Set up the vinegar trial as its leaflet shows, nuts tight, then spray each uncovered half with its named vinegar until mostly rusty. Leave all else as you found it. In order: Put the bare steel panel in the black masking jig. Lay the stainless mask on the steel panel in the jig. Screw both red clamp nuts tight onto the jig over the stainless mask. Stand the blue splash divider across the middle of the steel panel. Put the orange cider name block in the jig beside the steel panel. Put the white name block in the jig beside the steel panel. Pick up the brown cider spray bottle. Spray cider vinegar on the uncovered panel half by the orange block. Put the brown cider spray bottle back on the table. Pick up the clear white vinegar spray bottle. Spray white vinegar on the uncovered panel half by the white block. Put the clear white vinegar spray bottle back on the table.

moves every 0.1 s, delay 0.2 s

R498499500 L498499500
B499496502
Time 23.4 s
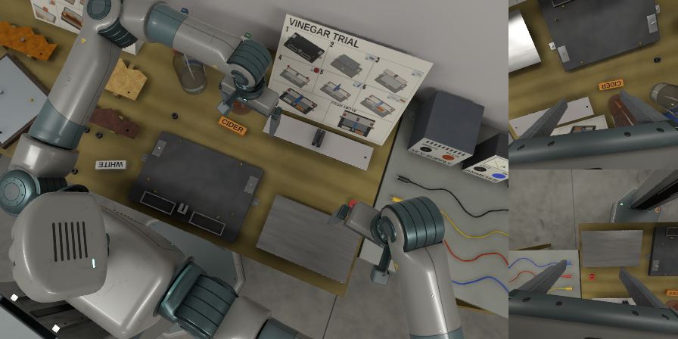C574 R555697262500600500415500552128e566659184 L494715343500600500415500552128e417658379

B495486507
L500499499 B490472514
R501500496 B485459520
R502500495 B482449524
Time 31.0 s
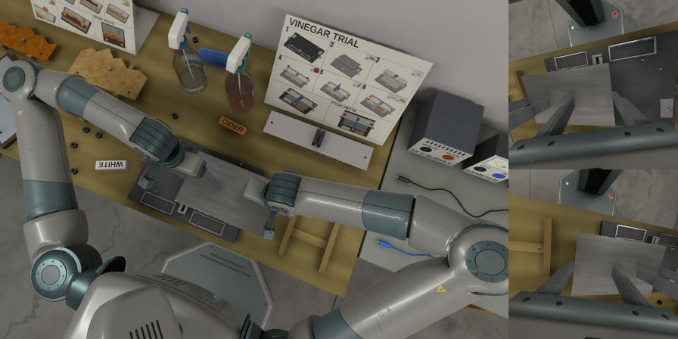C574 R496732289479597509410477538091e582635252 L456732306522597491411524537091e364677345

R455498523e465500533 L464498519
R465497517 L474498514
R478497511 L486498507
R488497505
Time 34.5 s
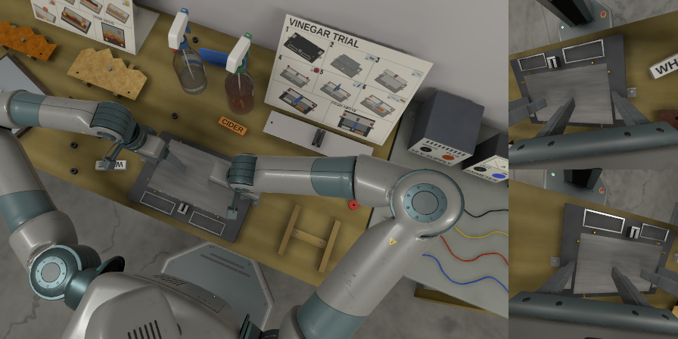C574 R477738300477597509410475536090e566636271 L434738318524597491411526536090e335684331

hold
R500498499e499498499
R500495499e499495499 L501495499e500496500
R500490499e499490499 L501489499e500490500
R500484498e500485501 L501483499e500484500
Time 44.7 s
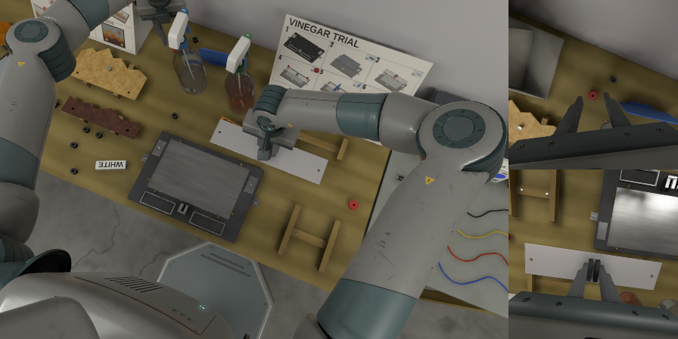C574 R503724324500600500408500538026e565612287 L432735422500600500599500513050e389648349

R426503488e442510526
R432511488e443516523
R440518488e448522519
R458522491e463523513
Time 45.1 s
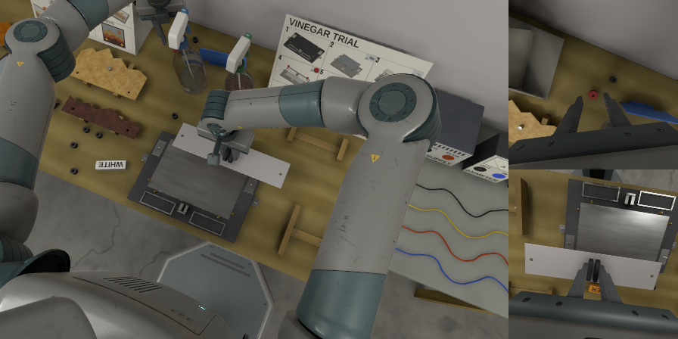C574 R477725321500600500408500538026e545613297 L432735422501600500599500513050e389648349

R476521494e477523508
R491514497e489516504
Re498508501
hold
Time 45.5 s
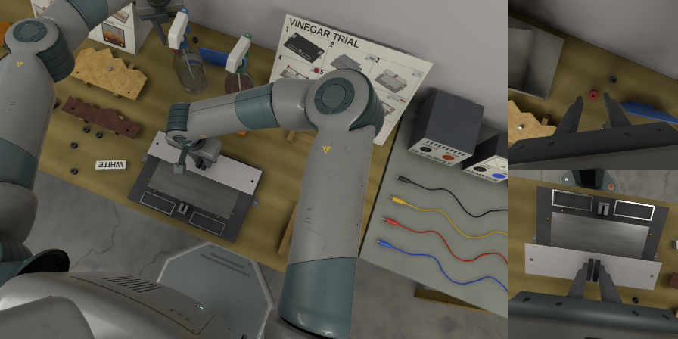C574 R460732318500600500407500538026e530620302 L431735422501600500599499513050e389648349

hold
hold
hold
hold
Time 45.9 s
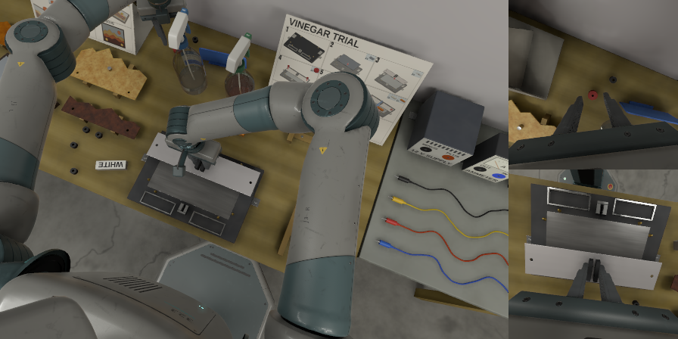C574 R459734318500600500408500538026e529622303 L432735422500600500599500513050e389648349

R501498499
R501500498
R501503498
R501504498
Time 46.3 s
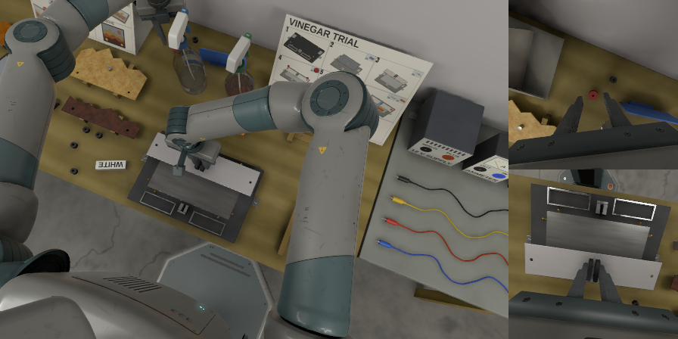C574 R459734318500600500407500538026e529622303 L432735422501600500599500513050e389648349

R501504499
R501503499
R500503498
R500503498
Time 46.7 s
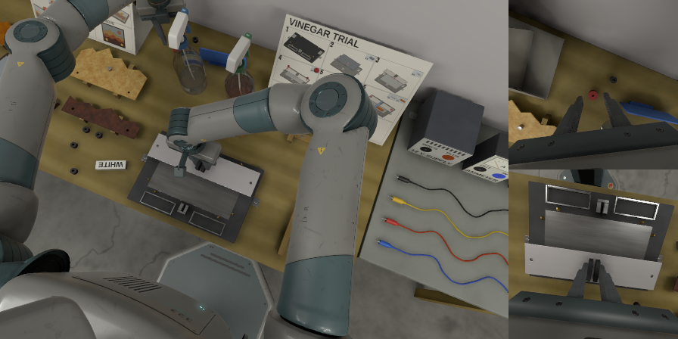C574 R459737318500600500407500538026e529623303 L432735422501600500599500513050e389648349

R500504498
R501504498
R501504498
R500503499
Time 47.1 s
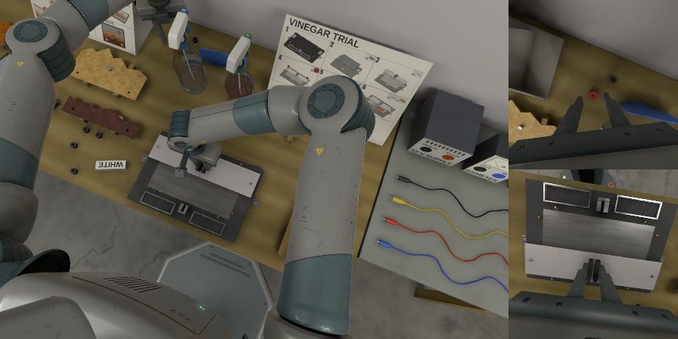C574 R459739318500600500407500538026e529625303 L432735422501600500599500513050e389648349

R500502499
hold
R501497498
hold
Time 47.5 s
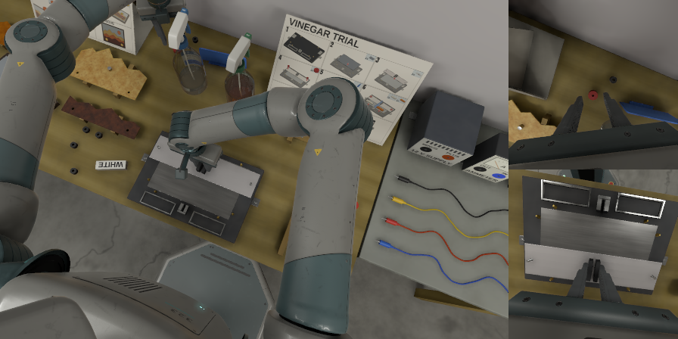C574 R459741318500600500408500538026e529626303 L432734422501600500599500513050e389648349

hold
hold
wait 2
R500499499500500500519 L500505496500500500494
L500512495
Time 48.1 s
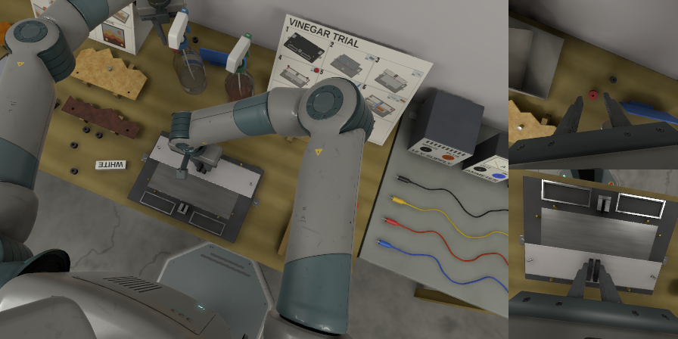C574 R459741318500600500407500538026e529626303 L432735422501600500599500513050e389648349

L500518495
R501498498 L500519496
R503488497 L500517497
R508477495 L500514497
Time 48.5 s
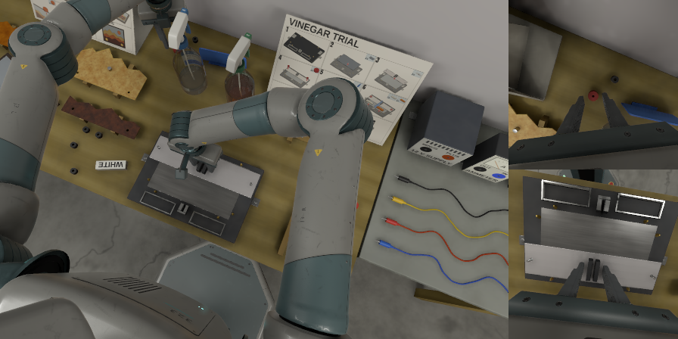C574 R459740318500600500407500538045e529626303 L432739421501600499599500513044e390650349

R522466491500499500500 L500509498
R538463485500498500506 L501505498
R555469479500497500500 L501502498
R564479475500496500500e560476475
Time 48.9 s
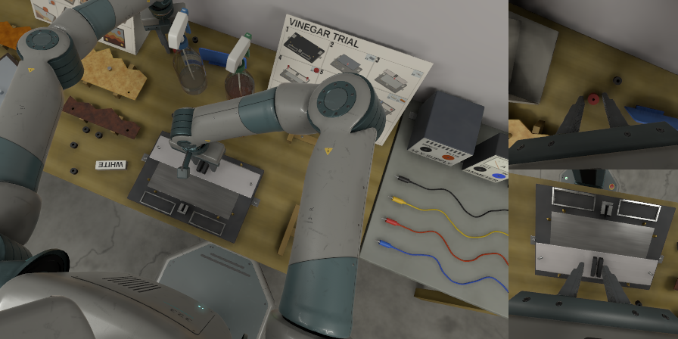C574 R463733317500600500407500537045e532622302 L431744421501600499599499513044e391653348

R570488474500496500500e561482471
R571493474499495500500e561486467 L500498498501500500460
R571496474499494499500e560490464 L499498498501500500460
R571497475499494499500e559492460 L499498498501500500468
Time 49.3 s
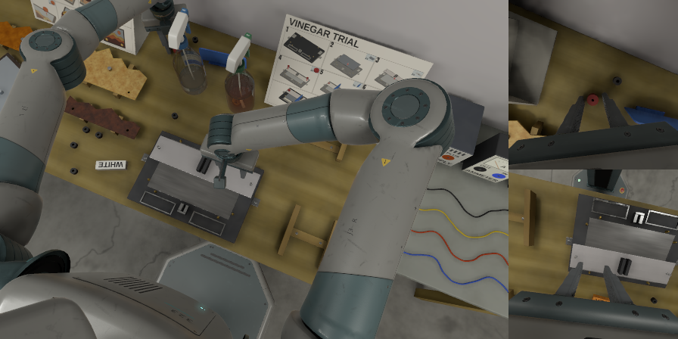C574 R485726309499600501406499533051e552612294 L432745421501600500599500513044e392654348

R572498476500494499500e565504452
R573498478500494500500e567512444
R574500479500494500500e567522437
R574500481500494499500e560520435
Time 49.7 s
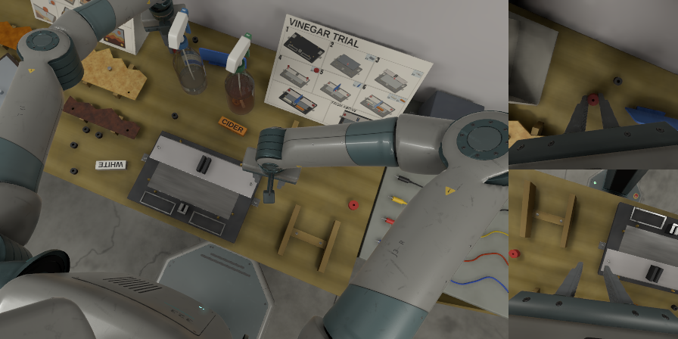C574 R509725301500600500403500526051e573609280 L431745421501600500599499513025e391653348

R574501483500494499500e554523432
R574501484500494499500e545516433
R574502485500495499500e539515432
R573504485500496499500e531518436
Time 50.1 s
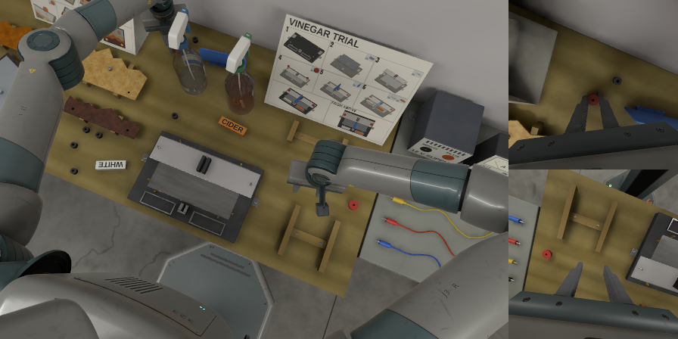C574 R535725295499600500402499519051e596616257 L432745421501600500599499513025e391654348

R568511487500497499500
R560518488
R543522492500498499500
R525522495
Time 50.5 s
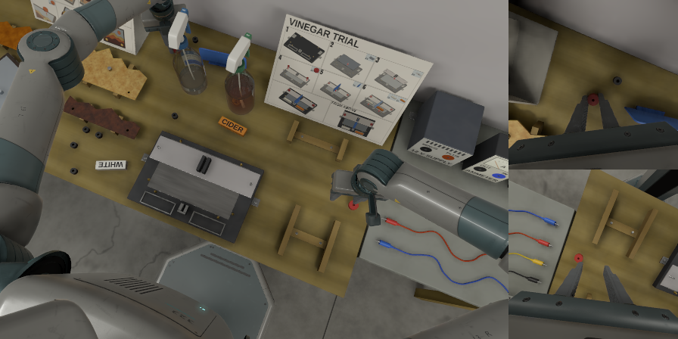C574 R560727291499600500401499514051e608622234 L432745421501600500599499513025e391654348

R510514498
R502507499
R499501499 L499499498
hold
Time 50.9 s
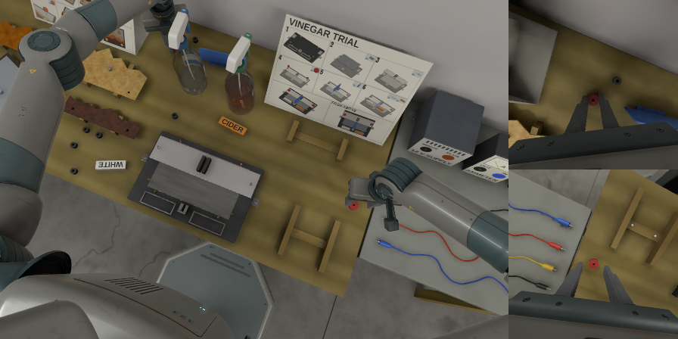C574 R569734289500600500401500513051e611626227 L432745421500600500599500513025e391654348

hold
hold
hold
R498499500 L499499499
L498499499
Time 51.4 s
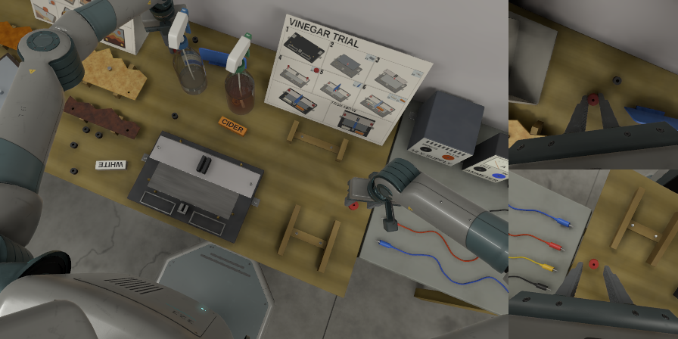C574 R569735289500600500401500513051e611626227 L432745421500600500599499513025e391654348

R498498500
hold
hold
hold
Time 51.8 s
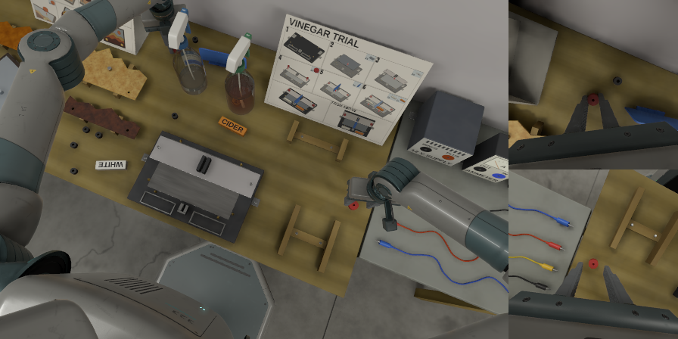C574 R568735289500600500401500513051e611626227 L432745421500600500599499513025e391654348

R499507499500500500494 L498488496
R499514499 L495476493
R498519498 L486465483
R498519498 L477461471
R499517498e499517503 L467465458499497500500
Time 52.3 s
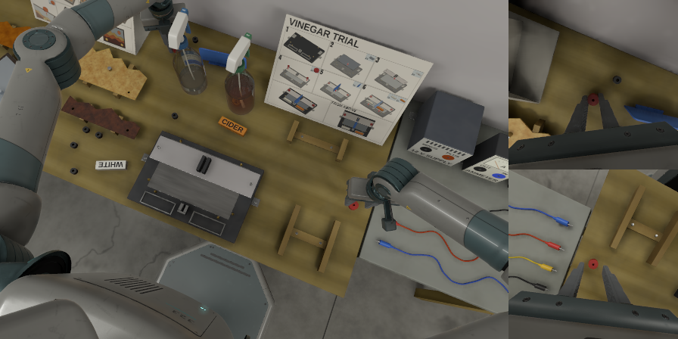C574 R568737289500600500401500513045e610627228 L431742420500600501599500513025e388652348

R499514499e499518502 L461472448499493500500
R499511499 L460480441498487500500
R499508500 L464483436498482500500
R500504500 L475484432498477500500
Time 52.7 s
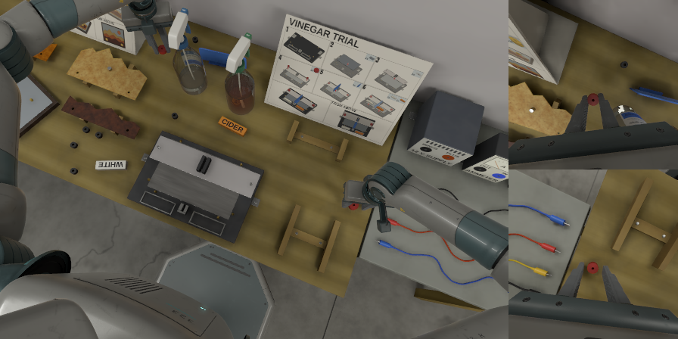C574 R568743289500600500401500513045e610632229 L422730409500600502599500516025e365644346

L487484429499474500500
L500486427499472500500e470492484
R500499499500500500460 L509489427499471500500
R500499499500500500460 L515495426498470500500
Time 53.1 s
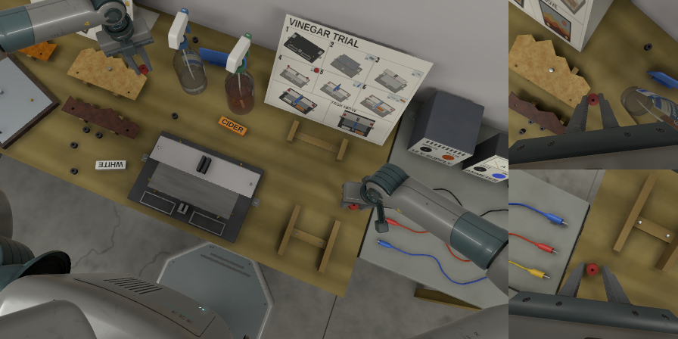C574 R568745289500600500401500513045e610634229 L412725386500600501592499540025e344640337

R500500499500500500465 L518500427498470500500
L519505427499472500500
L519509428499475500500
L518516432499479499500e508514503
